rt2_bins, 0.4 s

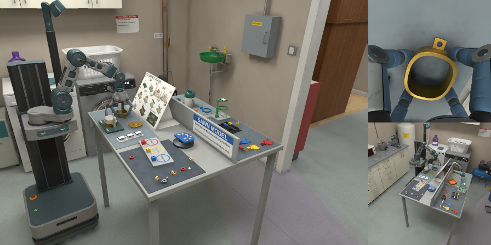R 173 495 907, 0 0 -100, 48 88 0, 79, tips 0 -49 157, 54 0 157, 0 49 157, -54 0 157. Base. Camera 1830 -101 1667, -74 51 -44, 55 83 3

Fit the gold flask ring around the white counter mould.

0 129 127 179 130 127 128 153 128 128 128 128 128 128 128 128 128 128 128 128 128 128 128
